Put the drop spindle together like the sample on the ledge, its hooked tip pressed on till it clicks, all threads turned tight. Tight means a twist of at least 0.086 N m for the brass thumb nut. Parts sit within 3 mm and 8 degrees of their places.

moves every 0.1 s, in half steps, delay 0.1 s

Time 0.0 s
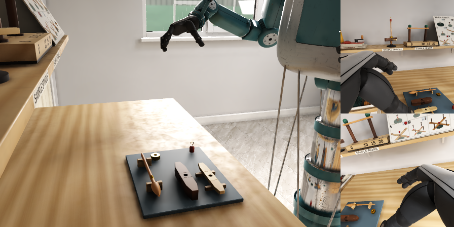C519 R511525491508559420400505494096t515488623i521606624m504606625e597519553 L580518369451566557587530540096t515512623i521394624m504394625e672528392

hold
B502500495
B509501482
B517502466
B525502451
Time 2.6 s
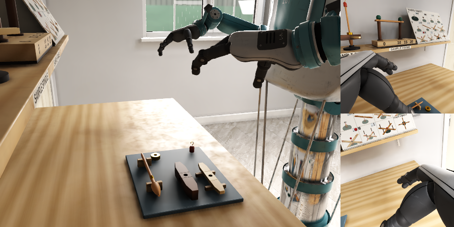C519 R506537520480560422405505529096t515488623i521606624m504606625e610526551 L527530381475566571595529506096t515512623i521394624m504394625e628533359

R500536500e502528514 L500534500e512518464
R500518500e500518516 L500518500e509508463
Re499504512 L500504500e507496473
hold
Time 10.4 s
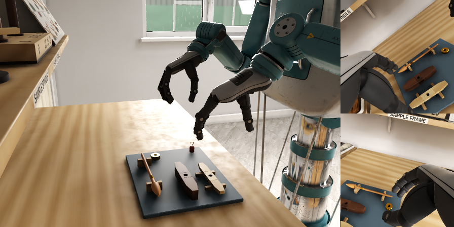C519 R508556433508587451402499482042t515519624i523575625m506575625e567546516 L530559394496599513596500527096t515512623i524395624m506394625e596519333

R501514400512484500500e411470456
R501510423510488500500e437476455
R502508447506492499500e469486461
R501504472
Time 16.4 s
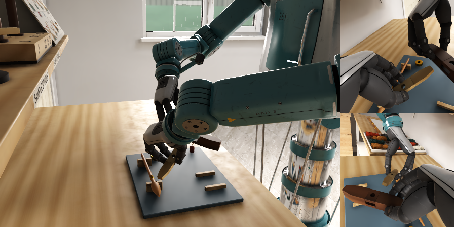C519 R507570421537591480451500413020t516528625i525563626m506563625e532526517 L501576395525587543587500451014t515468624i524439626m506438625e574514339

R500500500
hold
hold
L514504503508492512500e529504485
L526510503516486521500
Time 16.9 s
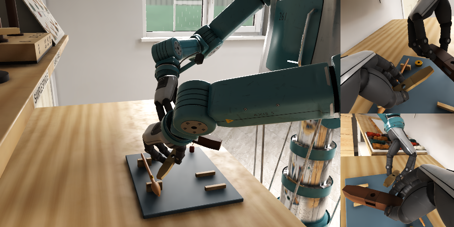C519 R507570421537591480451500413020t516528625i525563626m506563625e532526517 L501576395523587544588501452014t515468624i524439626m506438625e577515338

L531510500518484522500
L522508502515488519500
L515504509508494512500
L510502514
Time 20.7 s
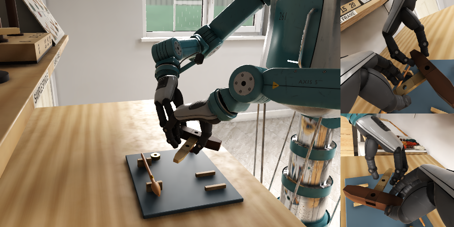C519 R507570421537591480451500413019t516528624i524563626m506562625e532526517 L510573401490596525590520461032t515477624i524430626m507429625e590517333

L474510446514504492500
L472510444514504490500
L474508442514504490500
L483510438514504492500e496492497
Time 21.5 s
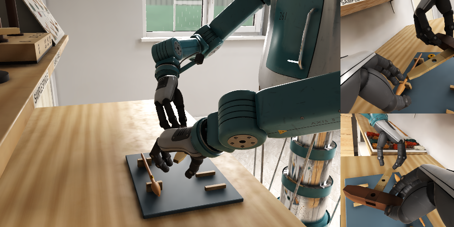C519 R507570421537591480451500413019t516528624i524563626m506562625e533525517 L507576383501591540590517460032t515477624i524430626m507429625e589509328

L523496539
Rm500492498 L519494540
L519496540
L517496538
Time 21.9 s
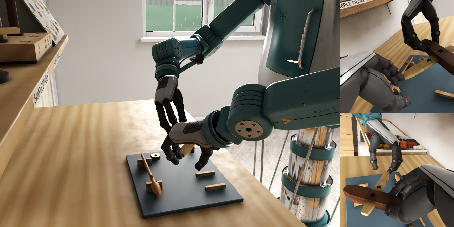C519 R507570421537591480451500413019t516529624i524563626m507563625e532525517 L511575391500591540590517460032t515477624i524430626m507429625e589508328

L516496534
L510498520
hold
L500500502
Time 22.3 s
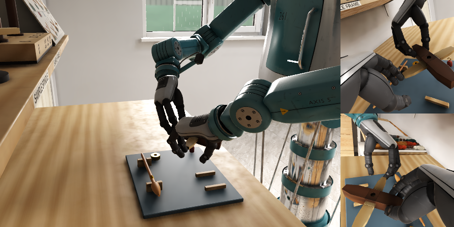C519 R507570421537591480451500413019t516529624i524563626m507563626e532525517 L513575396501591541590517460032t515477624i524430626m507429625e589509328

hold
hold
hold
R494492521 L495494493500498500500t500495500i500505500m500505500
R487484544 L490486490498496500500t500493499i500504499m499503499
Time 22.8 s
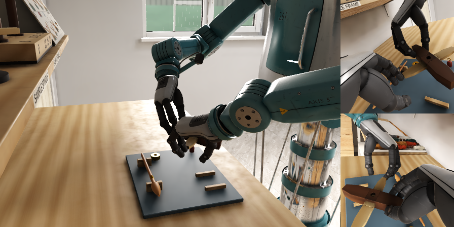C519 R507569421537591480452500413019t516529624i524563626m507563626e532525518 L513575396501591541590517460032t515477624i524430626m507430625e589508328

R481476570498504500500 L487482493496494499500t500498500i500503500m500502500
R478470581498510500500 L486484499496492497500t500496499i500503499m500502499
R481470576498522498500 L482488507494488497500t501488497i499507498m500507498
R484472560497530495500 L481492515493484497500t500499500i500501500m500501500
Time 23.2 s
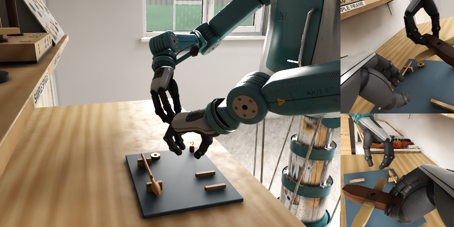C519 R503564436536590477446499416019t516529624i524563626m507563626e534523532 L510571395500592538592515464021t515471624i524435625m507434625e588509328

R488474551495534495500 L478492518493482497500t500492498i500504499m500504499
R489474547497536495500 L478492518491482496500t499506501i501497501m500498501
R489476545497536495500 L476492518491482496500t499505501
R489476545494534497500 L476492518491482496500e477520522
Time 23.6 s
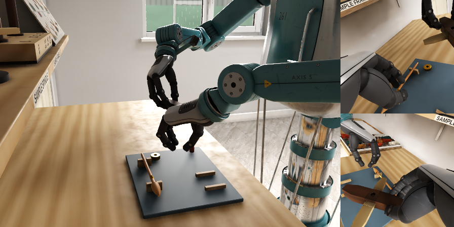C519 R500558447531589465427499432019t516529624i524563626m507563626e540522544 L506570398498595532596510476015t515467623i524437625m506436624e585514333

R491476545494534497500e526490546 L476494518490482498500t500503501m500499501e475518524
R491476545497536495500 L478496520490480498500
R489476545497536495500 L478500520491480496500
R489478545497536495500 L478504518491482496500
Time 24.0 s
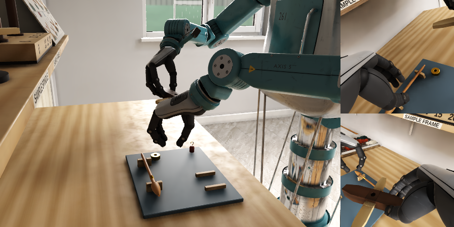C519 R497553456523587455411500454019t516529624i524563626m507563626e546520553 L500569402496597526599507489021t515472624i524435625m506435625e580519339

R491478545495536495500 L476508518491482496500
R492476543494536497500 L478510520491482496500
R492476543496534497500 L478514520491482496500
R490476543497534495500 L478518518491482496500
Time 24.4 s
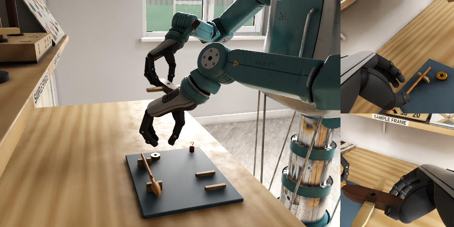C519 R495548465512584448402501479019t516529624i524563626m507563626e552519558 L496571406496598518600503502021t515472624i524435625m506435626e574523347

R489476545497536495500 L476518518491482496500
R491476545495536495500 L476518518490482498500
R492476543494536497500 L478516518490482498500
R492476543496534497500 L481516517493484497500
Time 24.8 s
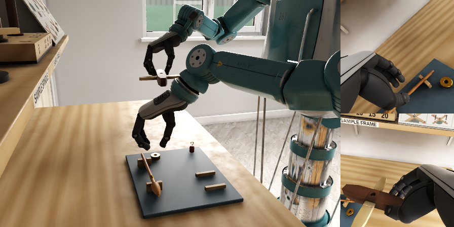C519 R492543475501582443400504505019t516529624i524563626m507563626e556518562 L491575409497599511599501516021t515472624i524435625m506435626e568526357

R490478541497534495500 L483514513494486497500
R491480537497532495500 L486512511494488499500
R494484529498524498500i497483494m499491496 L488510510494492499500
R496488520498516500500 L493508507496494499500
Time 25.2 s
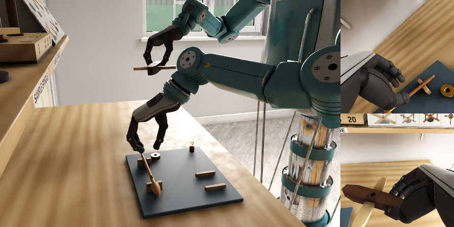C519 R490538483489581442405507529019t516529624i524563626m507563626e558517564 L487578412498600506597500525021t515472624i524435625m506435626e564527364

R498494510 L495504503498496500500
R500498502500502498500
hold
R500500500500500500500 L500500500
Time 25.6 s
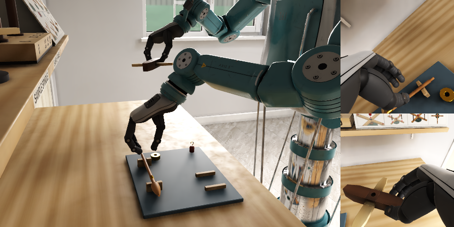C519 R490537485486581443406508534019t516528624i524563626m506562625e558517564 L486578413498600505596500528021t515472624i524435625m506435626e564527366

R500500500
hold
L500504500
L500520500
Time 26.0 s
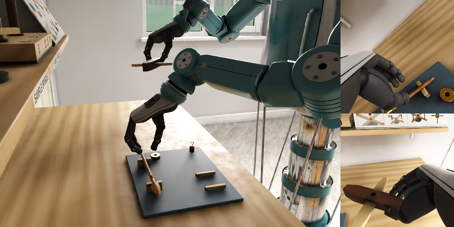C519 R490537485486581443406508534019t516528624i524563626m506562625e558517564 L486578413498600505596500527021t515472624i524435625m506435626e564527366

L500536502
L502540502
L502538500t500497500i500502500m500503500
L500530500t500495500i500504500m500505500
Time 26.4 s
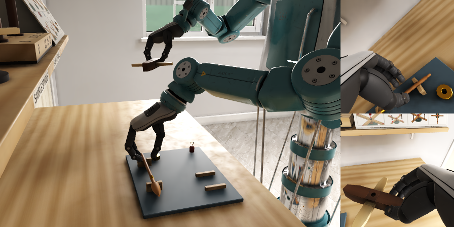C519 R490537485486581443406508534019t516528624i524563626m506562625e558517564 L486585413499600505596500527021t515472624i524435625m506435626e565530368

L500524500t500495500i500504500m500506500e497500504
Lt500496500i500504500m500506500
Lt500496500i500504500m500506500
R500500500 L500500500t500496500i500504500m500506499
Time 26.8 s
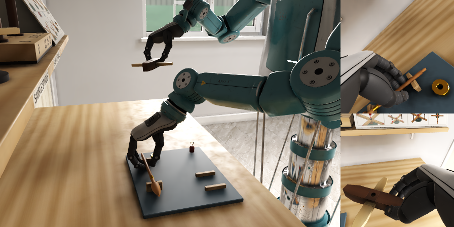C519 R489537485486581443406508534019t516528624i524563626m506562625e558517564 L486590413498600505596500527010t515466624i524440625m506442626e565530368

Lt500496500i500505500m500506499
Lt500496500i500505500m500501499
Lt500501500i500505500
Lt500497499i499501500m500503499
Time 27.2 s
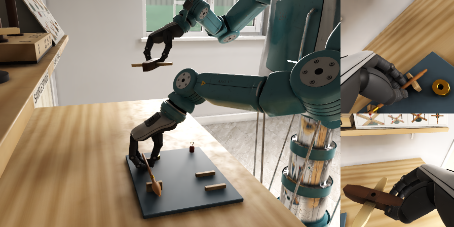C519 R489537485486581443406508534019t516528624i524563626m506562625e558517564 L486590413498600505596500527004t515464625i525445626m507444626e565530368

Lt501493498i499502499m499505499
Lt501489497i498503498m499506498
Li499504498
L500496500t501490497m500506497
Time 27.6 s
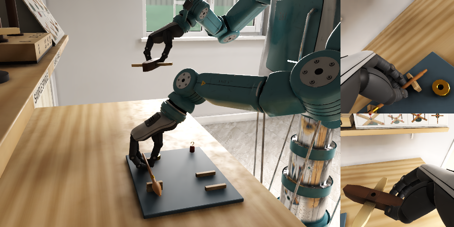C519 R490537485486581443406508534019t516528624i524563626m506562625e558517564 L486590413498600505596500527002t515463624i524445625m506445626e565530368

L500494500
L498488500
L498484500
L500480500
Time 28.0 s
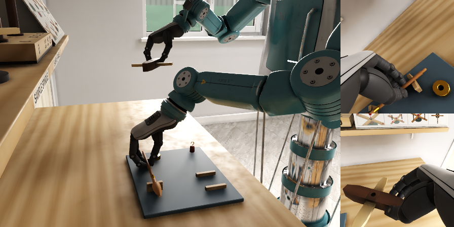C519 R490537485486581443406508534019t516528624i524563626m506562625e558517564 L486588413498600505596500527002t515463624i524445625m507445626e565529368

L500480500
L500486500
hold
hold
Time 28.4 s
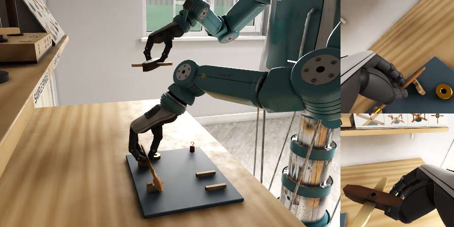C519 R489537485486581443406508534019t516528624i524563626m506562625e558517564 L486584413498600505596500527002t515463624i524445625m507446626e564529367

hold
L503492507508502502500
L505482515516506501500
L508472524522508502500
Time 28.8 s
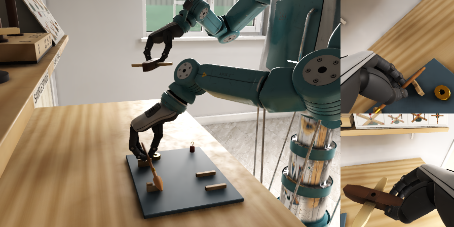C519 R489537485486581443406508534019t516528624i524563626m506562625e558517564 L487583415498599511597499525002t515463624i524445625m507446626e565529365

L508466530528510503500
L510462534532512504500
L510462534534512504500
L512462535534512504500
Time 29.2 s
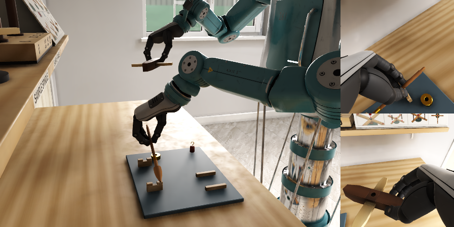C519 R489537485486581443406508534019t516528624i524563626m506562625e558517564 L489575423497594533598498517002t515463624i524445625m507446626e569529361

L510462534534512504500
L509462536534512504500
L509462536534512504500e509496483
L507468536534512502500e505496487
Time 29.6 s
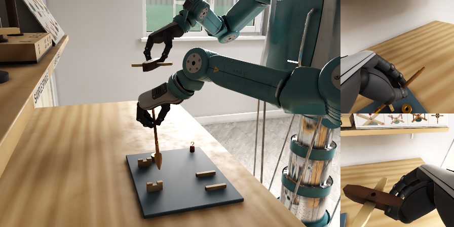C519 R489537485486581443406508534019t516528624i524563626m506562625e558517564 L491566431497583555600498508002t515463624i524445625m507446626e571529358

Re497494504 L505474538535512500500e501496494
L501482539535512499500e496498501
L496488540533510496500e489496506
Rt503527490i497483493m500492497 L494496540532510492500
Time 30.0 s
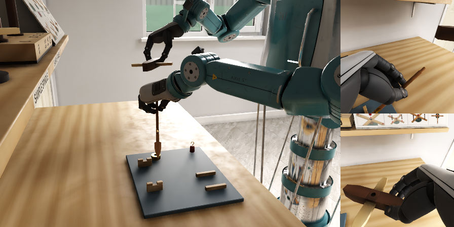C519 R490537485486581443406508534019t516528624i524563626m506562625e557516564 L491561440503567574600496499002t515463624i524445625m507446626e570528358

L492502541532512490500
L490506541532512490500
L488508541532510490500
L488508541532508490500
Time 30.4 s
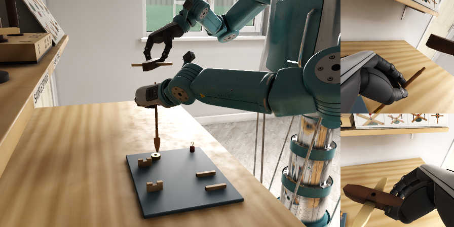C519 R489537485486581443406508534019t515529624i523563626m506563625e557516564 L489561450514547587599491489002t515463624i524445625m507446626e565528363

L490508543532510490500
L490506541532510490500
L492506539530510492500
L494506531522506494500
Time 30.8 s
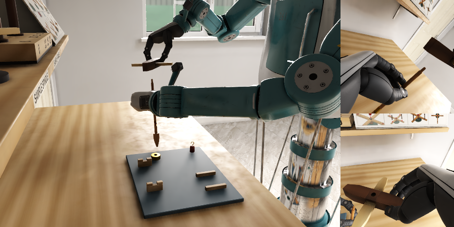C519 R489537485486581443406508534019t515529624i523563626m506563625e557516564 L488562458524524594597487479002t515463624i524445625m507446626e564532379

L496504522513504496500
L498502510507502497500t500490497
hold
hold
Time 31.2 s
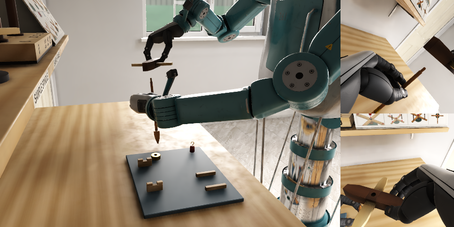C519 R489537485486581443406508534019t515529624i523563626m506563625e557516564 L487562461526517595596487476002t515463624i524445625m507446626e562532385

R500502488506498503500 L500502500
R499504475511498506500 L500504500
R498510469509498506500 L500506500
R497516471
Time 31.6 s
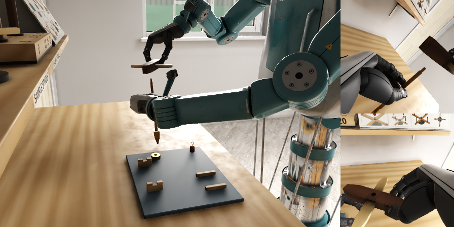C519 R489538481484583447406503533019t515529624i523563626m506563625e555520560 L487563461526517595596487476002t515463624i524445625m507446626e562532385

R497518475 L500504500
R498518479
R499514485
R500514490
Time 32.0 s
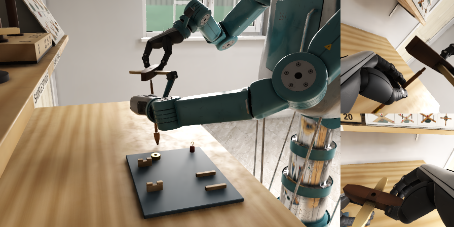C519 R489542477484583447406503533019t515529624i523563626m506563625e554524555 L487563462526517595596487476002t515463624i524445625m507446626e562532386

R501512496
R502512498
R502510498
R500508498
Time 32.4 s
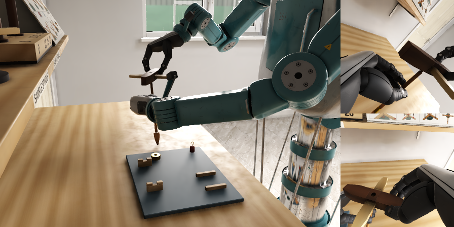C519 R489544476484583447406503533019t515529624i523563626m506563625e555525555 L487563462526517595596487476002t515463624i524445625m507446626e562532386

R500506498
hold
hold
hold
Lt500495499i500502500m499503499
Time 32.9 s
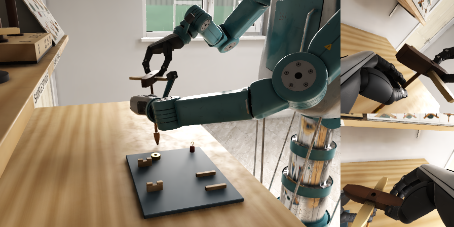C519 R489545476484583447406503533019t515529624i523563626m506563625e555525555 L487563461526517595596487476002t515463624i524445625m507446626e562532386

Lt500499500i500501500m500501500
Lt500501500i500499500m500499500
Lt500501500i500498500m500498500
Lt500502499i500497499m500498499
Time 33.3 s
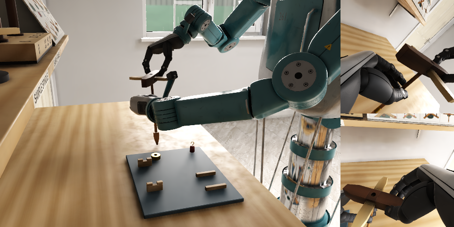C519 R489545476484583447406503533019t515529624i523563626m506563625e555525555 L487563461526517595596487476005t515465625i524444625m507444626e562532386

Lt500503500i500497500m500497500
Lt500505500i500495500m500494500
Lt500503500
hold
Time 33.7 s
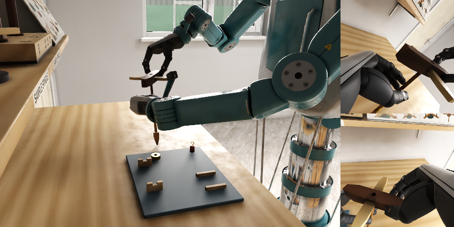C519 R489545476484583447406503533019t515529624i523563626m506563625e555525555 L487563461526517595596487476014t515469625i524439625m507439626e562532386

hold
Li500499500
R500498498504500503500
R502498498505502507500
R505500497506502511500
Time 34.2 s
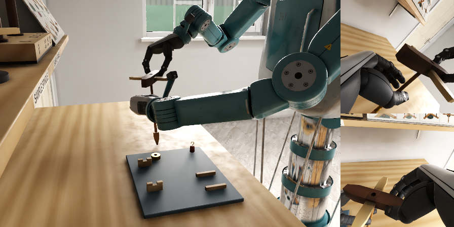C519 R489545476483584449406501533019t515529624i523563626m506563625e555526554 L487563462526517595596487476016t515469624i524438625m507438626e562532386

R505502497504500511500
R502504498503500507500
R502506500501500504500
R502506498
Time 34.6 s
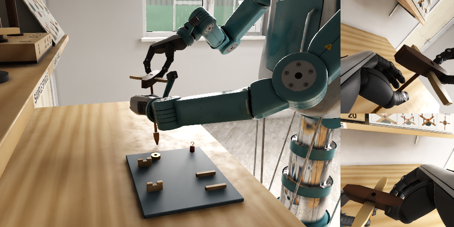C519 R490546475477584451406494534019t515529624i523563626m506563625e557527554 L487563461526517595596487476016t515469624i524438625m507438626e562532386

R500506500
R500508500496500497500
R500508500494500497500
R500508500493500497500
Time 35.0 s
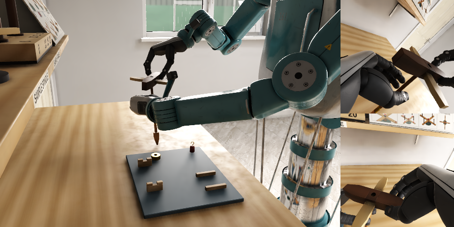C519 R490547475478583450406495534019t515529624i523563626m506563625e558527554 L487563461526517595596487476016t515469624i524438625m507438626e562532386

R500508502493500495500
R498510502491500494500
R497512504485500491500
R497514506478500488500e510486520
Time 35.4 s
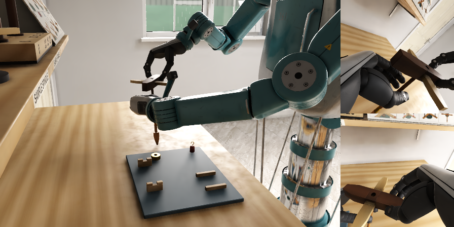C519 R490549475480582446406500534019t515529624i523563626m506563625e559527555 L487563461526517595596487476016t515469624i524438625m507438626e562532386

R499512504480500490500
R497506504489500494500 L500500500502502500500
hold
L500500500500500500500
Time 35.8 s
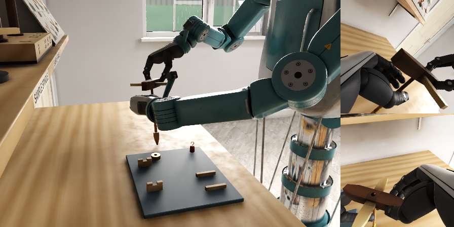C519 R489551475486575436406511533019t515529624i523563626m506563625e560525558 L487563461526516595596487476016t515469624i524438625m507438626e562531387

hold
hold
hold
R515504499487500502500t502527490i498484494 L509500494t500504500i500496500m500496500
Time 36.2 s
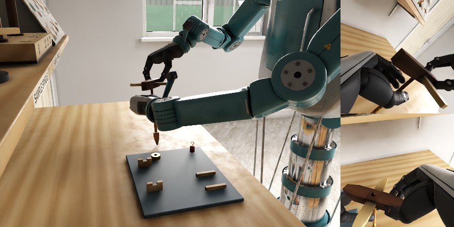C519 R489551475486575436406511533019t515529624i523563626m506563625e560525558 L487563462526517595596487476016t515469624i524438625m507438626e562532386

R527510497479498502500 L518498489
R525510497483498503500 L518496489
R513506496493500505500 L508496491
R504506499 L500498490
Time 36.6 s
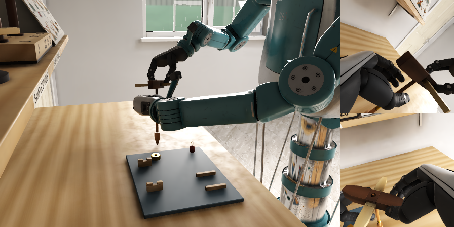C519 R494552475486568428406512531019t514529624i523563626m506563625e567525561 L490563460526517595596487476023t515472624i524434625m507434626e565533382

R502506498502500502500 L496498487
R503506496507500505500 L497496485
R505506495510502510500 L497496485
R505504495510502510500 L498498487
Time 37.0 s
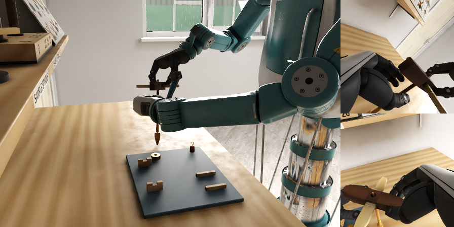C519 R494554474483569430405508531019t514529624i523563626m506563625e569527559 L490562457526517595596487476023t515473624i524434625m507434626e565533381

R505504497508502510500 L500498492
R502504498
Rt505527490 L500500498
hold
